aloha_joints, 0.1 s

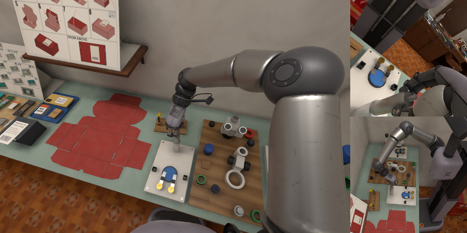R joints 126 4 33 87 0 -71 -129, 407 24 197, 0 0 -100, -90 44 0, 18, tips 13 23 104, 20 54 105, 5 54 105, -9 34 53. Torso joints 818. Base. Camera 125 6 681, 59 5 -81, 8 -100 0
[2.206, 0.062, 0.572, 1.515, 0.001, -1.237, -2.258, 0.23, 0.013, 0.023, 0.104, 0.020, 0.054, 0.105, 0.005, 0.054, 0.105, -0.009, 0.034, 0.053, 0.818, 0.000, 0.000, 0.000]

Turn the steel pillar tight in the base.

[2.281, 0.143, 0.522, 1.673, 0.137, -0.991, -2.059, 0.04, 0.014, 0.038, 0.100, 0.019, 0.045, 0.102, 0.004, 0.047, 0.103, -0.009, 0.034, 0.051, 0.818, 0.000, 0.000, 0.000]
